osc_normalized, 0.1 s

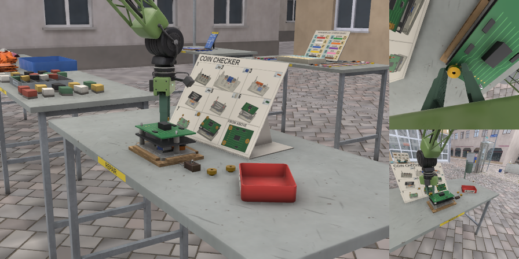R 908 154 933, 0 0 -100, -62 -78 0, 32. Base. Camera 264 -1069 1245, 51 83 -24, 85 -52 0

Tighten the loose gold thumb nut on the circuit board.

[0.001, 0.000, -0.003, -0.001, 0.001, 0.241, 0.39, 0.000, 0.000, 0.000]
